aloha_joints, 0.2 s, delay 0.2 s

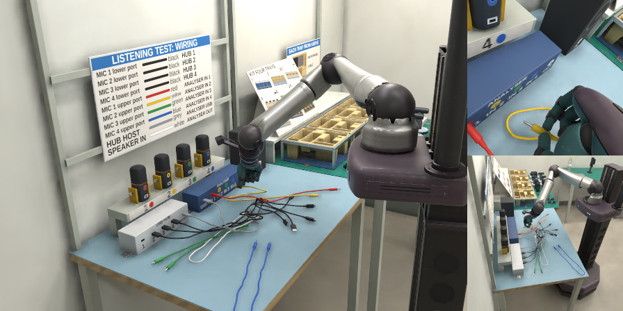R joints 62 84 60 102 60 -71 -36, 518 -204 53, 20 16 -97, 2 -99 -16, 0, tips 18 37 105, 19 54 108, 6 45 63, -10 43 55, -22 42 51. Torso joints 776. Base. Camera 123 1210 729, 26 -90 -35, -96 -27 -4
[1.088, 1.465, 1.041, 1.777, 1.049, -1.247, -0.624, 0.00, 0.018, 0.037, 0.105, 0.019, 0.054, 0.108, 0.006, 0.045, 0.063, -0.010, 0.043, 0.055, -0.022, 0.042, 0.051, 0.776, 0.000, 0.000, 0.000]

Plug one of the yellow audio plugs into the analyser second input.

[0.939, 1.557, 1.067, 1.550, 1.154, -1.368, -0.449, 0.00, 0.019, 0.051, 0.098, 0.023, 0.038, 0.096, 0.006, 0.045, 0.063, -0.011, 0.044, 0.055, -0.021, 0.041, 0.051, 0.777, 0.000, 0.000, 0.000]
